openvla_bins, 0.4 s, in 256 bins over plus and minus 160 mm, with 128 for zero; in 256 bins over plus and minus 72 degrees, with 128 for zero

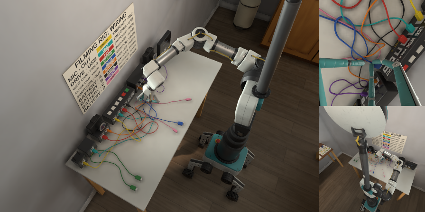R -111 -44 1578, -33 34 88, -82 -57 -9, 15, tips 0 -29 167, 7 4 199, -6 2 198. Base. Camera 1367, 0 -53 -85

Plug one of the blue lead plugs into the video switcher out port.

119 122 136 129 117 125 43 128 128 128 128 128 128 128 128 128 128 128 128
